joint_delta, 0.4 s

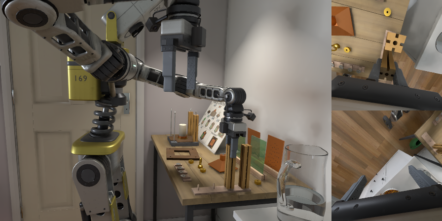R joints 42 113 -24 116 -66 100 -138, 268 -442 1182, 0 0 -100, 44 90 0, 110. L joints 72 -14 -80 46 -112 88 69, 481 -108 926, 0 0 -100, 17 -98 0, 28. Torso joints 485. Base. Camera 232 -939 1199, 1 99 -14, 100 0 2

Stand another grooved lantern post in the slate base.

R499500502501500501502500 L536559526612525561562487 B500500500
